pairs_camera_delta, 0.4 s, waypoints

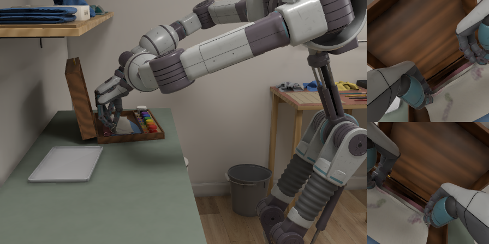R -349 -47 1888, 0 96 28, -96 8 -27, 0, tips 22 52 153, 30 70 153, 6 61 155. L -304 5 1713, 0 96 29, 98 -6 19, 0, tips 21 -43 154, 28 -60 154, 6 -58 153. Base. Camera 553, 0 -96 -29

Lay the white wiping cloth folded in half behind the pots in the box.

R: position x=-13 y=+9 z=-1 rotation rx=+0.1 ry=-0.1 rz=+0.1 thumb thumb_x=+3 thumb_y=+26 thumb_z=-11 index index_x=-1 index_y=-12 index_z=-5 middle middle_x=+1 middle_y=-9 middle_z=-5 | L: position x=-13 y=+9 z=+0 rotation rx=+0.1 ry=-0.1 rz=+0.1 thumb thumb_x=+4 thumb_y=-30 thumb_z=-11 index index_x=+1 index_y=+14 index_z=-6 middle middle_x=+1 middle_y=+5 middle_z=-3 | base forward=+0 left=+0 turn_left=+0.0
